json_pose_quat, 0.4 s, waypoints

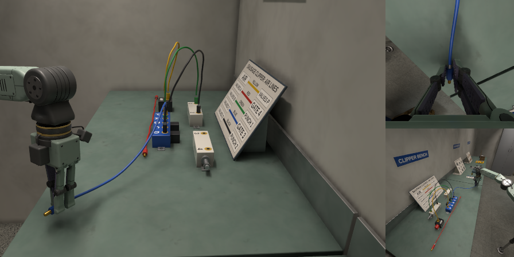R 706 -500 55, -5 -7 -100, 82 -58 0, 14. Base. Camera 934 -1074 452, 8 92 -38, 100 -8 2
{"arm": {"position": [0.706, -0.500, 0.055], "rotation": [0.021, 0.887, 0.460, -0.037], "gripper": 0.014}, "base": [0.000, 0.000, 0.000]}

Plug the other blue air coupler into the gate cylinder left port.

{"arm": {"position": [0.706, -0.500, 0.070], "rotation": [0.020, 0.887, 0.460, -0.037], "gripper": 0.000}}
